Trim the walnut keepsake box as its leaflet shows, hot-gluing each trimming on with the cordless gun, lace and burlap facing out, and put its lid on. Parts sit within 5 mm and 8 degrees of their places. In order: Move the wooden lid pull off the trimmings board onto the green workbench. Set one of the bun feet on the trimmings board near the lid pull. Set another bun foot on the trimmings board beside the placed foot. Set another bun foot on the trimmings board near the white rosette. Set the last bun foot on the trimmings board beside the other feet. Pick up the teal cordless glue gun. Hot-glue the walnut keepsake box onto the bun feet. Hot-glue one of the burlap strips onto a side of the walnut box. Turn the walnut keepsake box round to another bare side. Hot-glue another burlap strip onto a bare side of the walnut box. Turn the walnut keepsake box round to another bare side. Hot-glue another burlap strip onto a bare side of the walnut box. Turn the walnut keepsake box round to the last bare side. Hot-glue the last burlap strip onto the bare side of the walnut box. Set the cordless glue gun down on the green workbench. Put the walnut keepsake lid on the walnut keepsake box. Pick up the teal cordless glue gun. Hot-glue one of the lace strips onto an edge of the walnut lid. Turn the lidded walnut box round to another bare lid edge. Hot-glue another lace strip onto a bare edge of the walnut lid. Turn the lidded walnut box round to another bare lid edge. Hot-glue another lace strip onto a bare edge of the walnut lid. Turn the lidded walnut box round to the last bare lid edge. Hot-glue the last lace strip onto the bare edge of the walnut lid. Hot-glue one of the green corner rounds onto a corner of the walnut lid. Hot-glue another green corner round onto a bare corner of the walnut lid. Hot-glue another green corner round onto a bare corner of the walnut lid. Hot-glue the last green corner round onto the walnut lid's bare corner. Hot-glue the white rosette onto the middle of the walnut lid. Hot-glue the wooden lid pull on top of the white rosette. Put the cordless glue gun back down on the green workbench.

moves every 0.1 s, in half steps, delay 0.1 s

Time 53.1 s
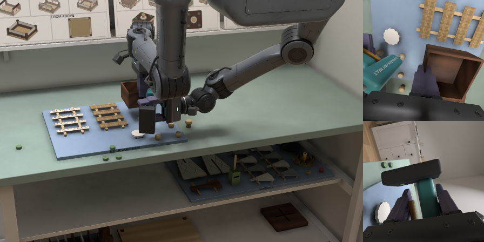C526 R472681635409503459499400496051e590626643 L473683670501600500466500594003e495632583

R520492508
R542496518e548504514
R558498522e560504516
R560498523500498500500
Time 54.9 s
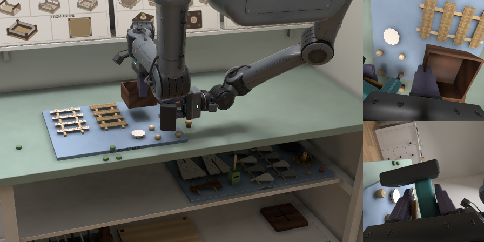C526 R488681641409503459498400497047e605627646 L473683670501600500466500594003e495632583

R500498500500500500490
R500498500500500500490
hold
hold
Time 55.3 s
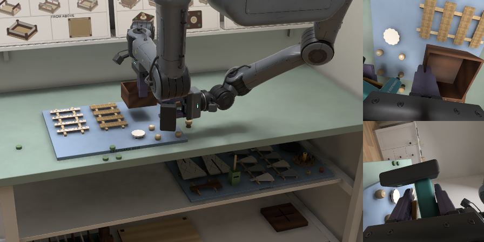C526 R488681641409503459498400496046e605627646 L473683670501600500466500594003e495632583

R500500500500500500509
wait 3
R500498500500500500509
hold
R499500502500500500509
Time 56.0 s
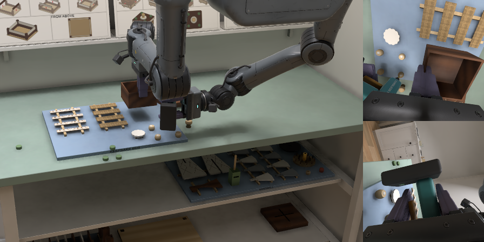C526 R488681641409503459498400496051e605627646 L473683670501600500466500594003e495632583

R500498500
R504494491
R509492478
R515496459
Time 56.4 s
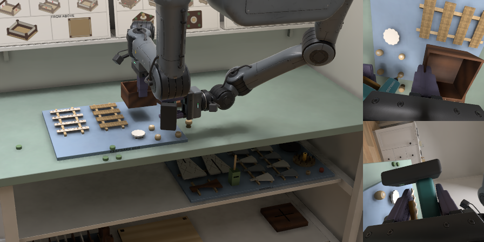C526 R489680639409503459498400496051e608627645 L472683670501600500466500594003e495632583

R519498443
R521500439
R520500448
R514500467
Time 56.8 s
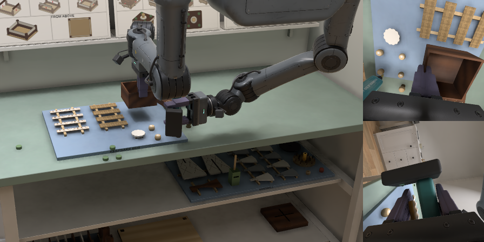C526 R493680626409503459498400496051e615630637 L473683670501600500466500594003e495632583

R506498485
R500498496
hold
hold
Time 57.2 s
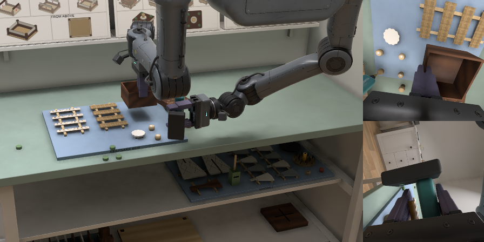C526 R494680624409503459498400496051e616630636 L472683670501600500466500594003e495632583

hold
R500502500500500500490
R500504500
R499504502
R499502502
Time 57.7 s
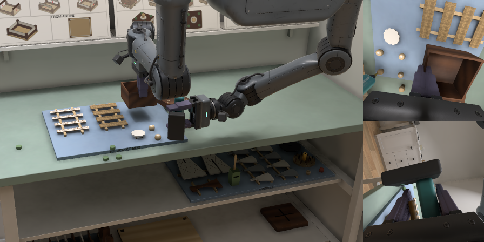C526 R494681624409503459498400496051e616630636 L473683670501600500466500594003e495632583

R500502500
R500500500500500500490
R500500500500500500490
R500500500500500500490
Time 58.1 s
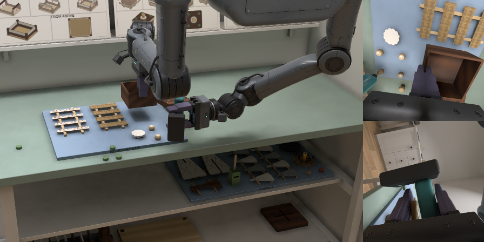C526 R494681624409503459498400496047e616630636 L473683670501600500466500594003e495632583

R500500500500500500490
R500498500500500500490
R500498500500500500509
hold
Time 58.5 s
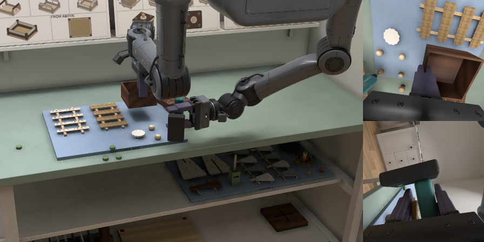C526 R494681624409503459498400496046e616630636 L473683670501600500466500594003e495632583

hold
hold
R500500500500500500509
hold
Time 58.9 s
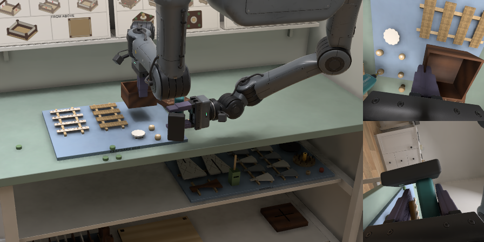C526 R494681624409503459498400496051e616630636 L473683670501600500466500594003e495632583

R500498500500500500509
hold
R502498501
R508492497504500500500
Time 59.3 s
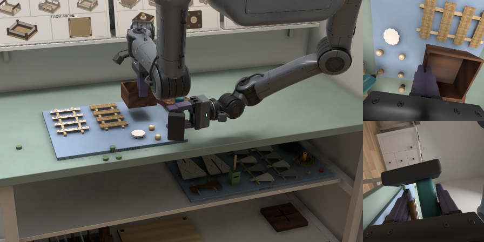C526 R494681624409503459498400496051e616630636 L473683670501600500466500594003e495632583

R521486491513498501500
R550492480528492501500
R577502471543488501500
R593514463551484502500
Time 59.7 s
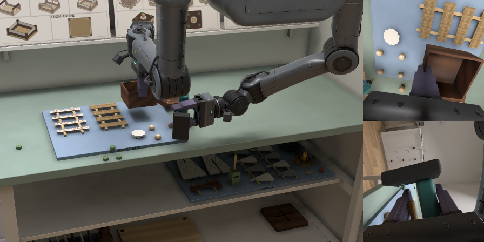C526 R502679621411510456499402480051e628628637 L472683670501600500466500594003e495632583

R601520460558482502500
R601522460559484503500
R600522462558484502500e584460507
R588520465549484501500
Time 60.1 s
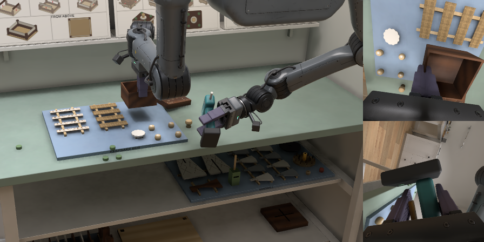C526 R524684613416529454506420440051e648620638 L473683670501600500466500594003e495632583

R571514475540488502500
R541508485525492502500
R518504492511496500500
hold
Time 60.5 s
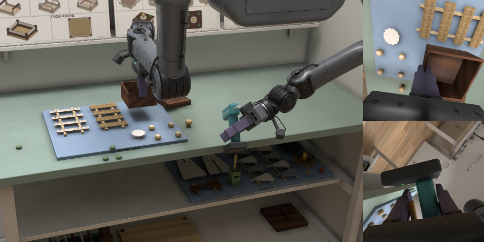C526 R537687608419539456512438422051e656615638 L473683670501600500466500594003e495633583

hold
R500500500
hold
L501500498
L506500490501500503500
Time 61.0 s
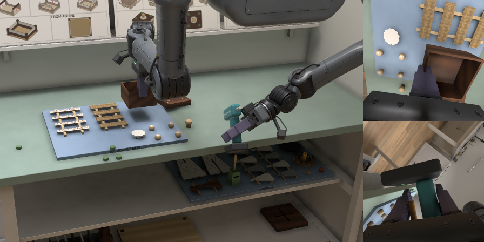C526 R538687608419540456512439422051e656615638 L473683670501600500466500594003e495633583

L514502478504500506500
L525506456505500509500
L536510439503500508500
L546512430
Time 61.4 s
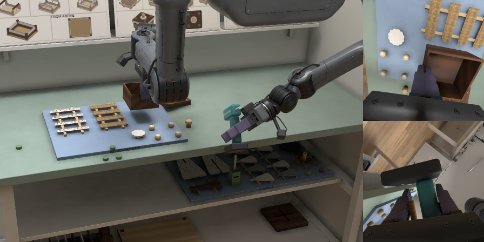C526 R537687608419540456512439422051e656615638 L477684663495600503466496594003e493633571

L553514429e494494422
L557514431497498497500
L554514432496498494500
L550514443497500492500
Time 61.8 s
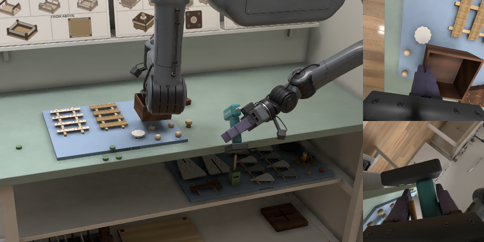C526 R537687608419540456512439422051e656615638 L489687647496600502466497594003e494632555

L539516453498500495500
L525518471500500496500
L510520487499500497500
L503518499
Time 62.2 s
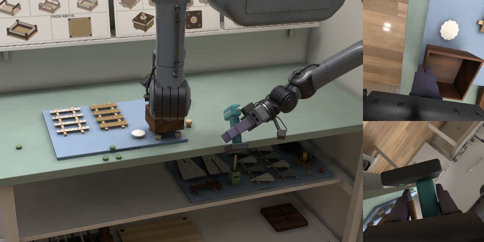C526 R537687608419540456512439422051e656615638 L496691638500600501466500594003e495630548

L499512502
L499506502
L500504500
hold
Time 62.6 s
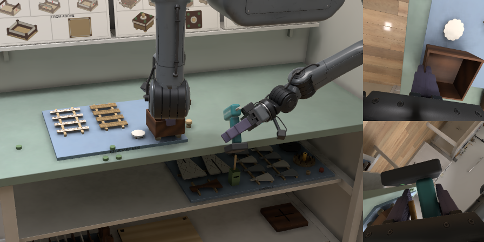C526 R537687608419540456512439422051e656615638 L496693638500600500465500594003e495630549

L500502500500500500517
hold
hold
hold
hold
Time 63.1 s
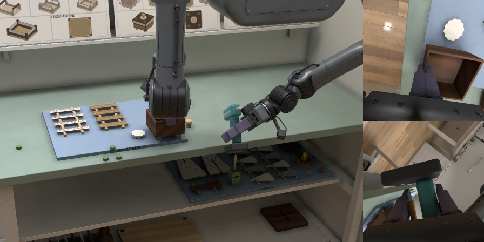C526 R537687608419540456512439422051e656615638 L496693638500600500466500594019e495630549

hold
hold
hold
R486502498500500500507 L500492500
R464508498 L499480502
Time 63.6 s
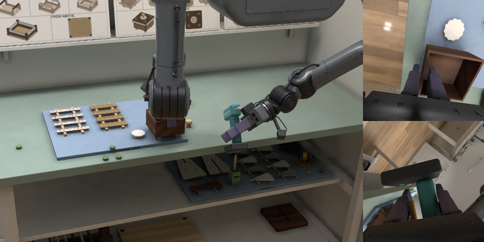C526 R537687608419540456512439422051e655616638 L496692639500600500466500594020e495630549

R431516495 L490468502
R406522491 L478460506499500502519
R392526490 L449470518497502503500
R387528490 L422486530
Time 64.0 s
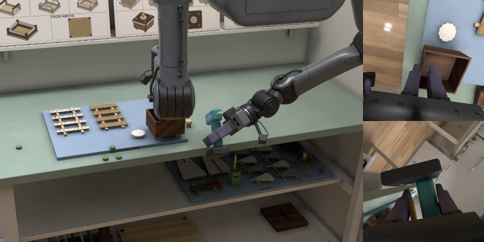C526 R518692606419539456512438422051e638625636 L491685640499600499466500594020e498631551

R386528494 L405502536497500501500
R391526491 L395512539
R404522490 L392522540
R425518493 L392528540502500501500
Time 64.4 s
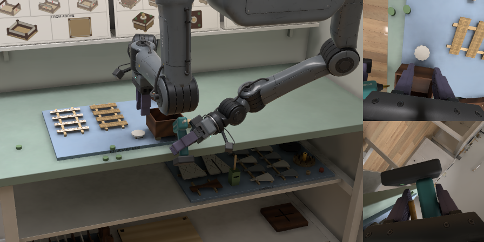C526 R494698604419539456512438422051e615631634 L468688649499600498466502594039e498633565

R456510497 L398534538
R483504499 L405538536503498499500
R497502501 L427532530
L448522520503500499500
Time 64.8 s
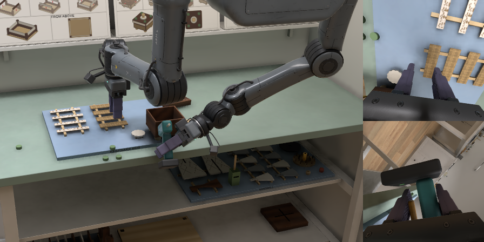C526 R488700603419540456512439422051e608631633 L448695656500600499465501594039e490633578

L473512508502500501500
hold
hold
hold
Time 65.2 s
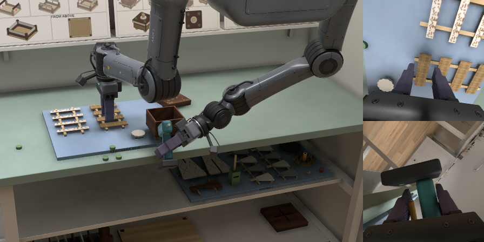C526 R488700603419540456512439422051e608631633 L445697657500600500466500594039e488633580

R498500504500500500490 L500508500
R498502506 L500518500
R498502506501500503500 L498528499
R500502504 L497534501
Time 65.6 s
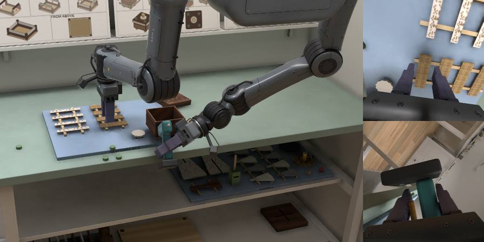C526 R487700604419539456513439422051e607631633 L445701657500600500466500594039e487633579

R503500503 L500530500
R507500505500500500490 L502520501500500500461
R513500505500500500490e513498510 L500510500
R520498508500500500490e520498510
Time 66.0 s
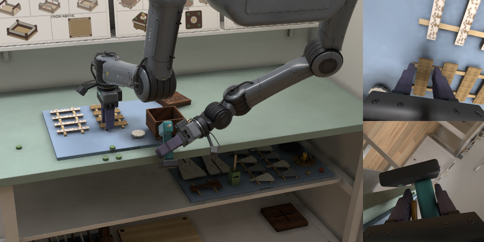C526 R489700605419539456513439422047e608631634 L445705657500600500465500594039e485633579

R526498511500500500490e525498508
R529500508500500500490e527498507
R526500506
R521500507
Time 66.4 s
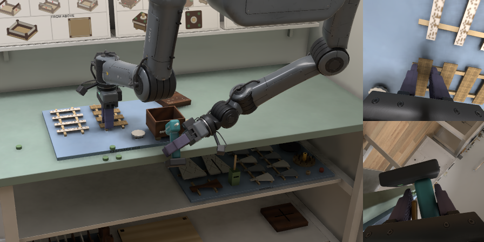C526 R495700607419539457513439422046e614630636 L445705657500600500465500594027e485633579

R511498505
hold
hold
R506498502500500500509 L501496498500502500509
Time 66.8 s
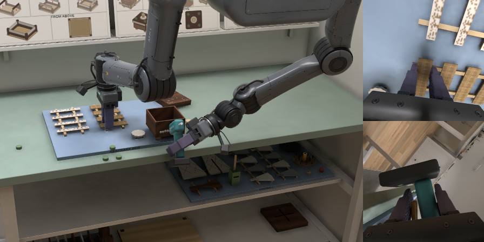C526 R496700608419539456513439422046e615630636 L445705657500600500465500594027e485633579

R511498505 L501486498502502501500
R519500506 L509468495511500505500
R523500507 L519452486520500510500
R519500506 L534444471534500516500
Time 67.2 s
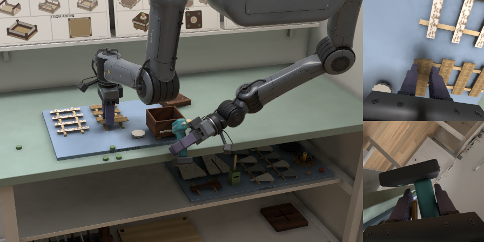C526 R500700609419539456513439422050e619630637 L446698656496600508466491594027e489633572

R512500503500500500509 L547438461548500520500e542484346
R504498500 L558442448556502521500e525460315
R503498497500502500509 L569450444561500519500e515434309
R508492492 L577462439563498515500e532416329
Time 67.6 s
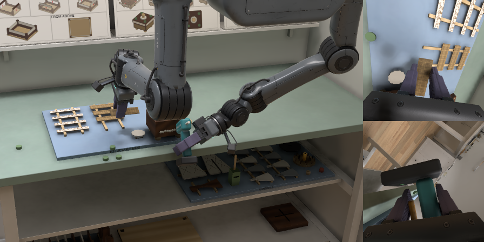C526 R501700609419539457512439422051e620629637 L459686646481587545471451582028e495625535

R519486486 L579476435563498515500e559410364
R544482488 L578494437562496517500
R570478492 L577508441560494516500
R593476500 L576524452558496518500
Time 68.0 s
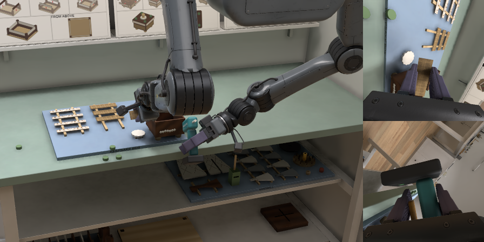C526 R511696607419539457512439421051e631627636 L476684633471555578477417550028e509608513

R602476504 L574538464557498519500
R599478507 L567548480554500520500
R588480506 L558552496549500523500
R564484503 L543544505539502521500
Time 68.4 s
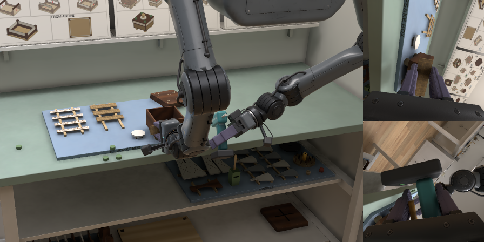C526 R532692608419539457512439421051e650619636 L490694627465515592491401513028e515614522

R536490502 L529532508528502516500
R513496499498500499500 L514520504515502511500
hold
hold
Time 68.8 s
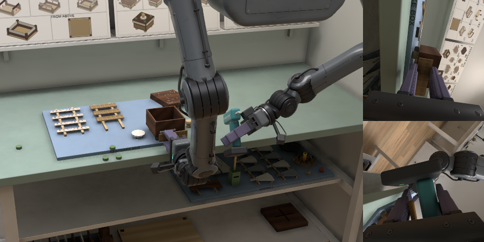C526 R537690608419539457512439422051e654617636 L495699629465500594500400499028e515621533

hold
R500498500 L499500502500500500490
L499500508
L496498514
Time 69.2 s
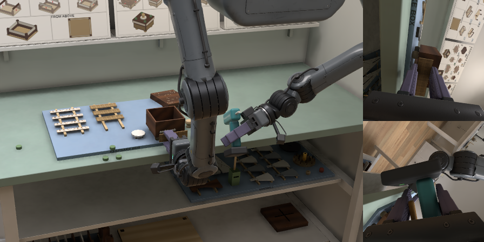C526 R537690608419539457512439422051e655617636 L494699629465500594500400500028e515621533

L493498523
L490500528
L491500527
L493500523498500499500
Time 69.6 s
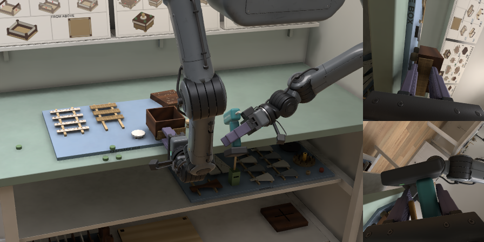C526 R537690608419539457512439422051e655617636 L493699635465500594500400500027e514623535

L496500516
L496500509
L498500506
hold
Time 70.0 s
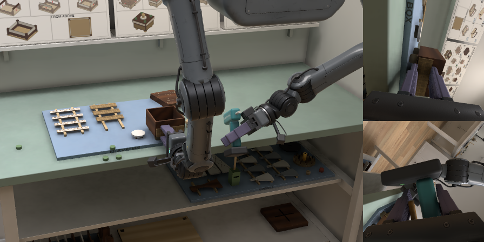C526 R537690608419539457512439422051e655617636 L492699637465500594500400500027e513623536

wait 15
L501500498
L502500496
L502500494
L503500493
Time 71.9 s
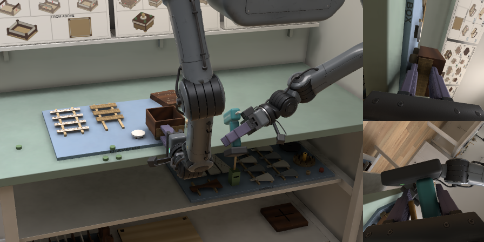C526 R537690608419539457512439422051e655617636 L492699637465500594500400500027e514623536

hold
hold
hold
L500500500500500500510
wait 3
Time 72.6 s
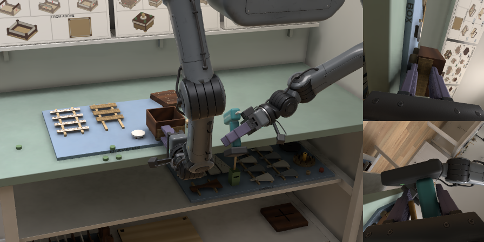C526 R537690608419539457512439422051e655617636 L492699636465500594500400500027e514623536

hold
hold
L502500496
L505500489
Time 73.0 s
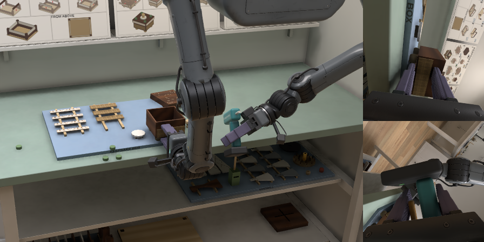C526 R537690608419539457512439422051e655617636 L492699636465500594500400500037e514623536

L505498478500500496500
L502494470498500490500
L488488471492500477487
L474480478484500461500
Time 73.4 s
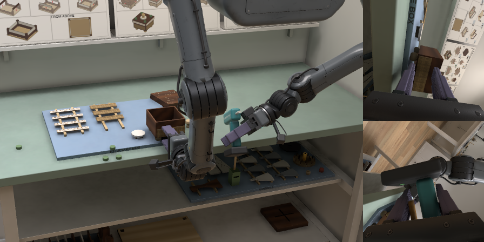C526 R537690608419539457512439422051e655617636 L493698631466504594494400502037e514619529

L465474485480500450500e502452432
L464470492477498447500e503452441
L468472498472494447500e498460452
L472474504468492446500e496468464
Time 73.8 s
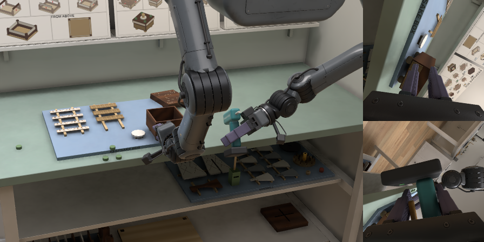C526 R537690608419539457512439422051e655617636 L486692628471531590457411517024e514609516

L475476507465490449500
L479478509464488450500
L484480513463484454500
L487482516459480457500
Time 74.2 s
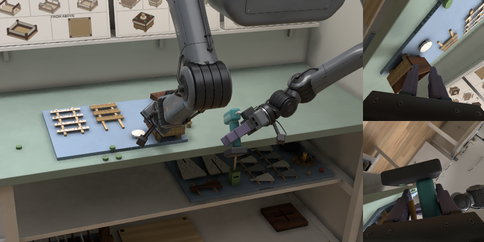C526 R537690608419539457512439422051e654617636 L480687630482563576425441531024e513607514

L492486518458476461500
L494488519456470464500
L498492521457466469500
L501496524460462472500
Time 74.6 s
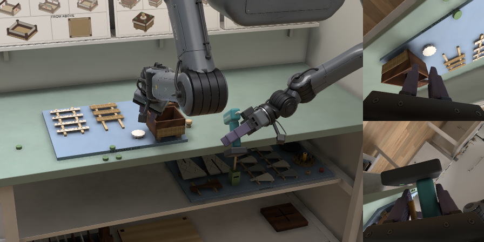C526 R537690608419539457512439422051e654617636 L479683634491586549407475527024e514617526

L504498528461460475500
L507500529462456478500
L507504529464452483500
L506506526466450488500
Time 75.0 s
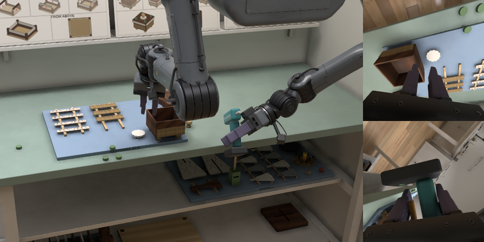C526 R537690608419539457512439422051e655617636 L480683640497598521400497498024e500628543

L507506525472454490500
L507504520479464493500
L506504511486478496500
hold
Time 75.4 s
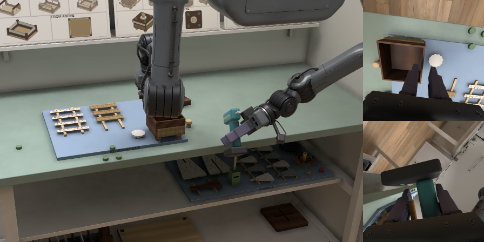C526 R537690608419539457512439422051e654617636 L481684645499600501405500468024e490632556

L500500500
hold
hold
L500508500500498500500
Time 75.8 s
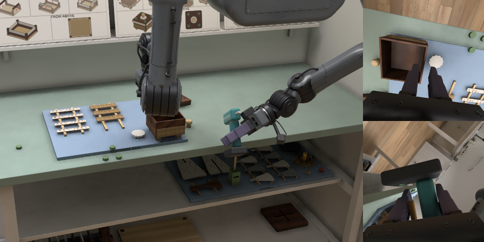C526 R537690608419539457512439422051e654617636 L481684645500600500406500466024e490632556

L500518500
L503530499
L503538499
L500532500
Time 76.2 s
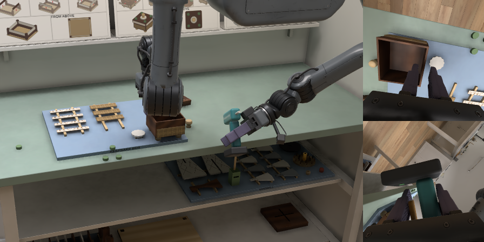C526 R537690608419539457512439422051e654617636 L481689645500600500406500465024e492632556

L500522500501498498476
hold
L500504500502500501500
hold
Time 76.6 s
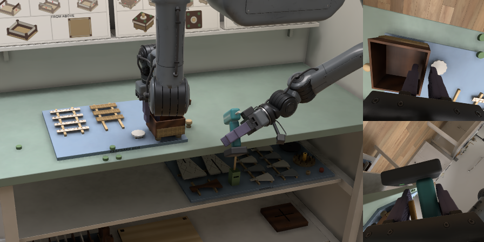C526 R537690608419539457512439422051e654617636 L481693645501600500406501465017e495632556

R500500500
hold
L500498500
L499496502500502500500
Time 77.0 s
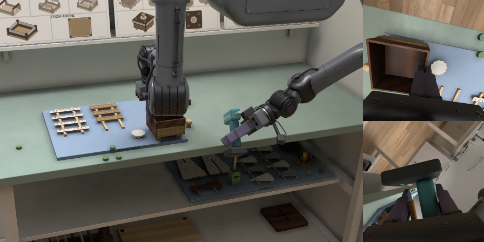C526 R537690608419539457512439422051e654617636 L481693645500600500406500465003e494632556

L498496504500508500500
L497494512500524500500
L497494518500542500500
L498496525500556500500
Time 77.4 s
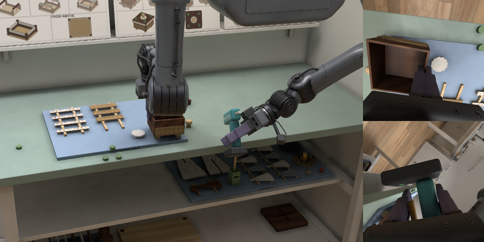C526 R537690608419539457512439422051e654617636 L481692647500600500402500482003e494632558

L499500528500566500500
L502500531500570500500
L505498530500570500500
L510498528500570500500
